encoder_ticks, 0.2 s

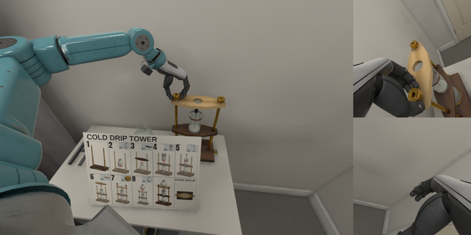R joints 104 60 -78 63 83 -70 3, 611 -490 398, 0 0 -100, 100 0 0, 86, tips 15 -4 124, 24 97 126, 6 97 125. L joints 114 65 -103 98 102 -55 -9, 532 303 341, 0 1 -100, -77 63 1, 26, tips 15 -27 124, 23 -68 125, 6 -67 124. Torso joints 309. Base. Head 33 42. Camera 137 46 652, 62 40 -67, 54 -84 0
3226,2730,1159,2764,2992,1252,2080,86,15,-4,124,24,97,126,6,97,125,3346,2791,875,3165,3213,1421,1948,26,15,-27,124,23,-68,125,6,-67,124,309,0,0,2048,2422,2526

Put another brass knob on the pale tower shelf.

3224,2730,1159,2763,2992,1253,2080,86,15,-4,124,24,98,125,6,97,125,3406,2791,813,3268,2982,1409,2382,25,15,-27,124,23,-68,125,6,-66,124,310,0,0,2048,2421,2526
